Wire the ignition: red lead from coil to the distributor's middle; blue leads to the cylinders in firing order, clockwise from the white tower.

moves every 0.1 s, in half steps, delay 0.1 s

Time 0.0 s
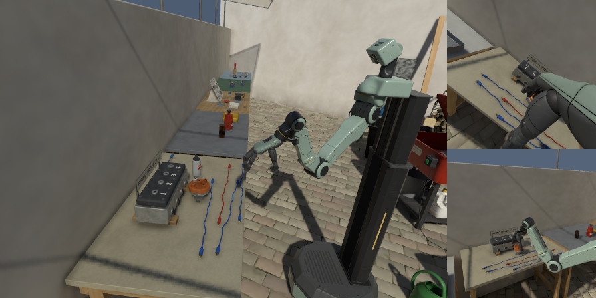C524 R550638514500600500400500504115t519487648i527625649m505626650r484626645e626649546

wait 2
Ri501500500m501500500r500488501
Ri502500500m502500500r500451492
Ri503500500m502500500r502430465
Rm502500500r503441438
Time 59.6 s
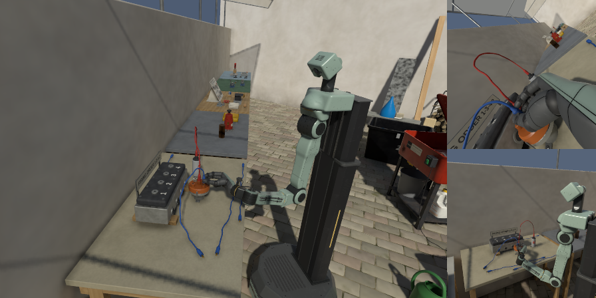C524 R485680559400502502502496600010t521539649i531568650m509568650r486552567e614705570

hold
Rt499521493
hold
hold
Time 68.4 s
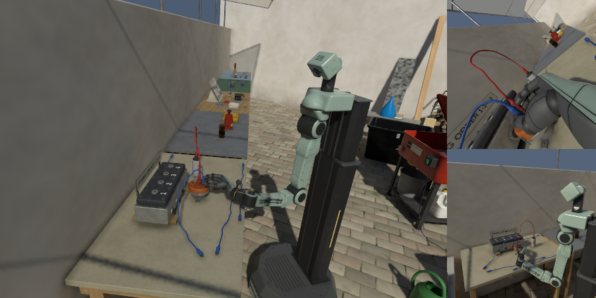C524 R485685559400502502502495600026t523534648i532579650m508579650r487549574e614705570

R500496500m500499500r500500504
R496490502504500503500
R495482503506500504500
R493478503505500502500
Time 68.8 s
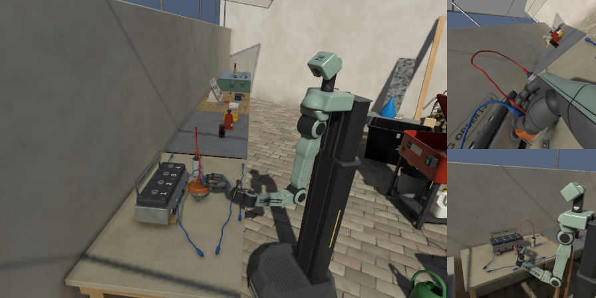C524 R485683559400501502502494600024t520535648i531578650m508577650r487549579e614705570

R494476505
R497486504501500502500
hold
R500500500t500501500
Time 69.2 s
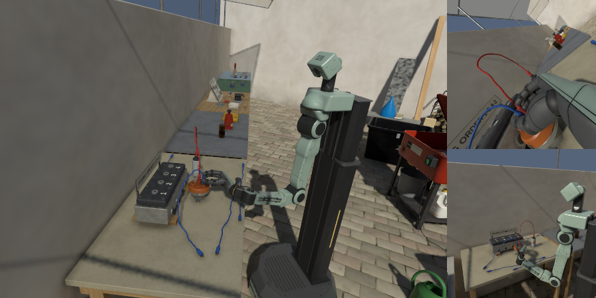C524 R483679560400500502502492600024t520534649i531578650m508577650r487549580e613705570

hold
Rt500499500i500495500m500497500
Rt500499500i500494500m500495500
Ri500493500m500495500
Ri500493500m500495500
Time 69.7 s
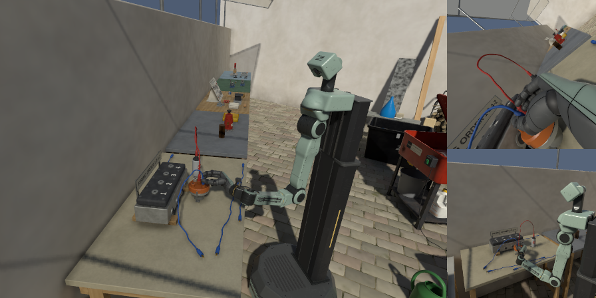C524 R483679560400500502502492600021t519534649i531573650m508574650r487549580e613705570

Ri500493500m500495500
Ri500493499m500495500
Ri500494499m500495500
Rm500495500
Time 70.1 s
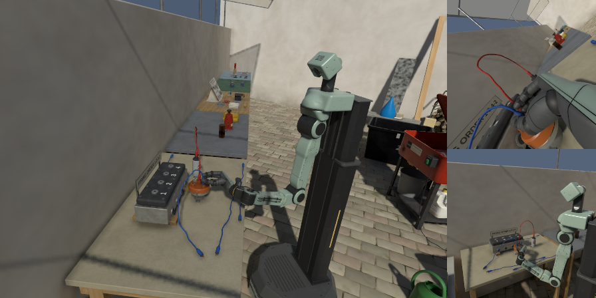C524 R483679560400500502502492600013t520534649i531564650m508568650r487549580e613705570

Rt500501500i499500500m500498500
Rt500507499i499498500m500498499r500500499
Rt501512497i499496498m499496497r500500496
Rt501513497i499495498m499495497
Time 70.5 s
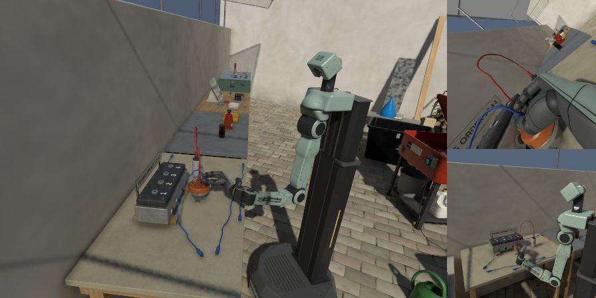C524 R483679560400500502502492600010t520535649i531562650m508566650r487549579e613705570

Rt501513497i499495498m500494497r500500496
Rm500494498r500500497
Rr500500497
Rr500501497
